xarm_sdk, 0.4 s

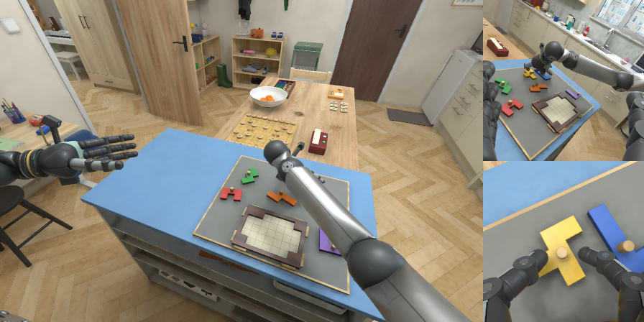R 757 -26 919, 51 -34 -79, -49 -87 6, 30, tips 0 -25 145, 23 103 129, 0 23 147, -23 103 129. L 422 383 1195, 53 -85 -7, -78 -51 35, 126, tips 0 76 145, 23 -74 147, 0 -74 147, -23 -74 147. Camera 136 25 1492, 73 20 -65, 26 -96 0
right.set_servo_cartesian([757.3, -26.0, 918.9, 175.7, -37.4, -26.7])
right.set_gripper_position(202)
right.move_thumb(0.0, -25.1, 144.9)
right.move_index(23.0, 102.7, 129.0)
right.move_middle(0.0, 22.6, 146.7)
right.move_ring(-23.0, 102.7, 129.0)
left.set_servo_cartesian([422.1, 382.9, 1195.1, 101.4, -69.4, 21.1])
left.set_gripper_position(850)
left.move_thumb(0.0, 75.8, 144.9)
left.move_index(23.0, -74.1, 146.5)
left.move_middle(0.0, -74.1, 146.5)
left.move_ring(-23.0, -74.1, 146.5)

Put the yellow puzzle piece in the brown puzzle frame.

right.set_servo_cartesian([763.5, -26.7, 900.8, 175.7, -37.5, -26.6])
right.set_gripper_position(104)
right.move_thumb(0.0, -17.3, 144.9)
right.move_index(23.0, 102.9, 129.3)
right.move_middle(0.0, 14.6, 146.7)
right.move_ring(-23.0, 102.9, 129.3)
left.set_servo_cartesian([422.1, 383.0, 1194.9, 101.5, -69.4, 21.0])
